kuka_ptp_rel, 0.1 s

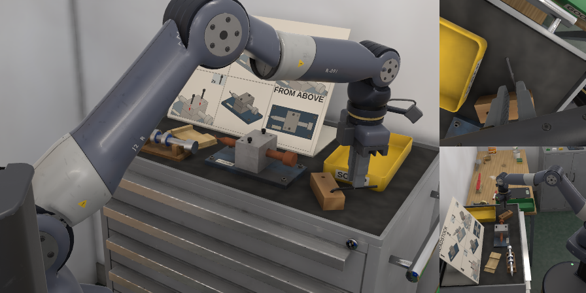R joints 68 53 48 2 78 17, 289 -558 53, 4 0 -100, -100 -7 -4, 14. Torso joints 531. Base. Camera -567 -170 526, 90 -13 -42, -14 -99 2

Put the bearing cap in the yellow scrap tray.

PTP_REL {A1 -1.33, A2 -3.20, A3 4.30, A4 0.22, A5 -3.63, A6 -1.89}
